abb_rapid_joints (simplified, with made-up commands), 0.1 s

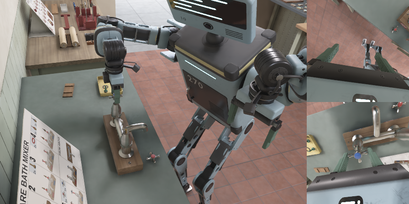R joints 125 41 -86 110 -80 97 90, 458 -170 193, 0 0 -100, 34 94 0, 58. L joints 25 122 28 118 131 -95 39, 339 351 342, 0 0 -100, 0 -100 0, 110. Torso joints 420. Base. Camera 900 587 850, -51 -60 -62, -79 62 5
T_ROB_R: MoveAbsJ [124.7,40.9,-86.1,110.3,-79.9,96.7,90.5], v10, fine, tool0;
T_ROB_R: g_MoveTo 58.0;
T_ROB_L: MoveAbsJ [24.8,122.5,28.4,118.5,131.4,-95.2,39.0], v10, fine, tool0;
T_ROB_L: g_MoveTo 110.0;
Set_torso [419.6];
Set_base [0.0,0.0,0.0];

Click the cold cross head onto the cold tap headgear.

T_ROB_R: MoveAbsJ [124.5,40.9,-86.3,110.5,-80.2,96.5,90.5], v20, fine, tool0;
T_ROB_R: g_MoveTo 48.1;
Set_base [-0.1,-0.1,0.0];
